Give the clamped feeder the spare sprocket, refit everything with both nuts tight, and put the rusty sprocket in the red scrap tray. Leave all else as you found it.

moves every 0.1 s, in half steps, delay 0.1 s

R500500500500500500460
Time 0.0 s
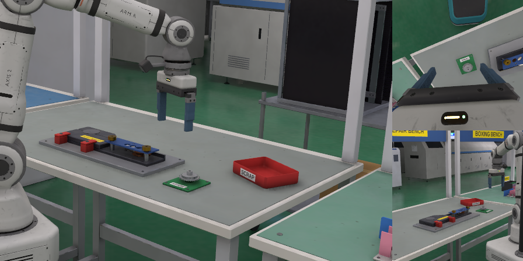C515 R493602650501600500442500581110e405522627

R499500504500506500460
R497502511500516500460
R490504525500534500460
R485506541500554500460
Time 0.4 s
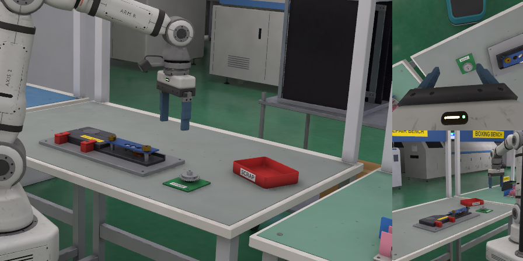C515 R492602652501600500448500585086e405522627

R480506554500570500461
R478508561500582500500
R476510563500588500500
R474510564500590500500
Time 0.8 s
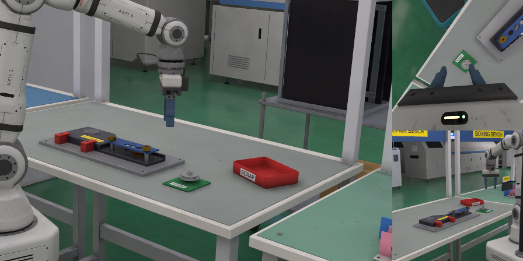C515 R488604663501600500495500600050e404522629

R475510566500588500500
R477510565500588500500
R477510565500588500500
R476512563500590500500
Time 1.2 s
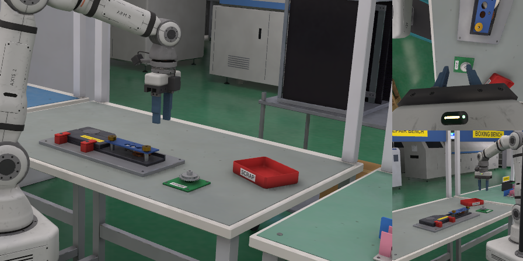C515 R483606676500600499554501584042e405522631

R474514564500588500500
R477516565500588500500
R477518565500588500500
R476520563500588500500
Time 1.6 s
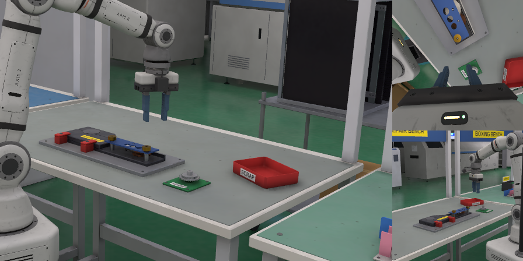C515 R478609689500600499593501537042e407523635

R477524559500584500500
R481530556500576498500
R484532543501556498500
R490528525502534500500
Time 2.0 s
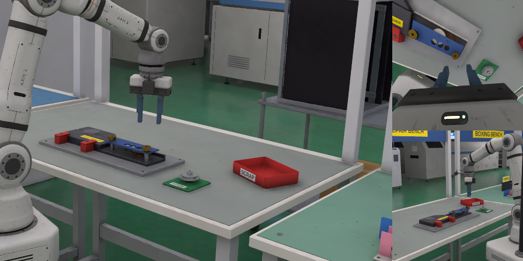C515 R473614700500600499598500483042e409524641

R496518509502516500500
hold
hold
hold
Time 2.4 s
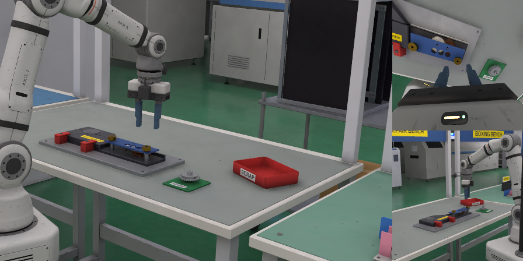C515 R472618703500600499596500472042e410524643

hold
R500502500500500500495
R498508499
R497518497500498500500
R499538496
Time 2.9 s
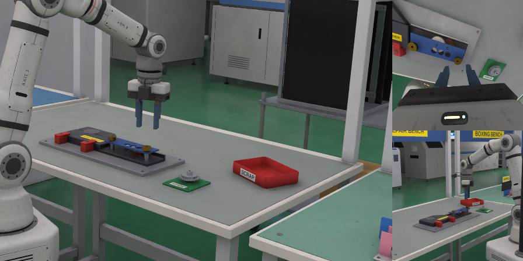C515 R472618703500600500596500472037e410524643

R500554498
R500562500
R500556500
R500542498
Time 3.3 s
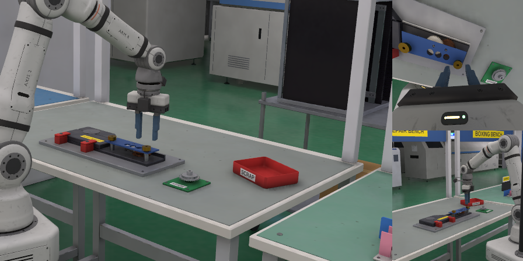C515 R472628702500600500596500473037e413525645

R500526498
R500512500500500500500
hold
hold
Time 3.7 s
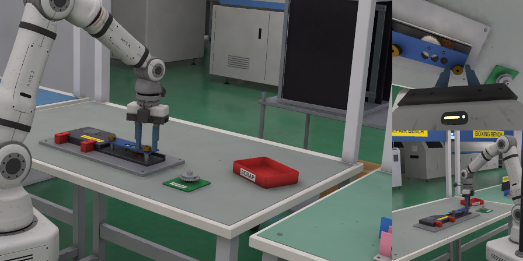C515 R472634702500600499596500473037e415526647

R500498500500500500463
hold
R500500500
hold
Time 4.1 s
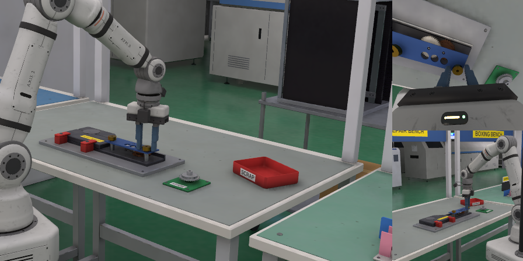C515 R472634702500600499596500473024e415527647

hold
hold
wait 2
R500500500500468500500
R500500500500434500500
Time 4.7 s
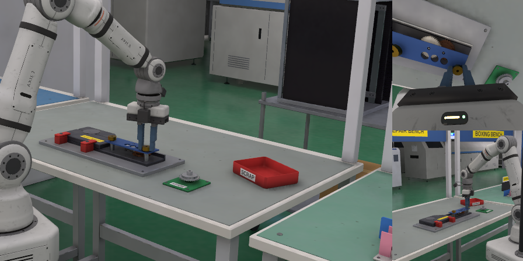C515 R472634702500600499596500473023e415527647

R500500500500406500500
R500500500500392502500
R500500500500384502500
R500500500500380502500
